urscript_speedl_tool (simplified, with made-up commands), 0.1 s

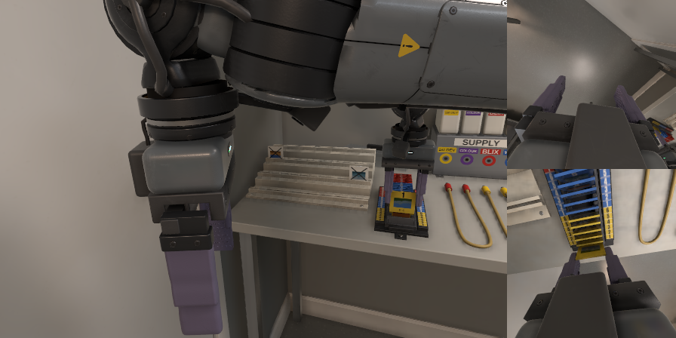R 300 317 648, 0 100 0, 93 0 -37, 49. L -48 176 240, 0 100 0, 2 0 100, 94. Base. Camera 397, -2 34 94, 100 6 0

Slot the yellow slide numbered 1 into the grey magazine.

right: speedl(in_tool([0.000, 0.002, 0.011, 0.00, 0.00, 0.00]), a=5)
right: rq_move(129)
left: speedl(in_tool([0.000, 0.000, 0.000, 0.00, 0.00, 0.00]), a=5)
left: rq_move(0)
set_base([0.000, 0.000, 0.00])
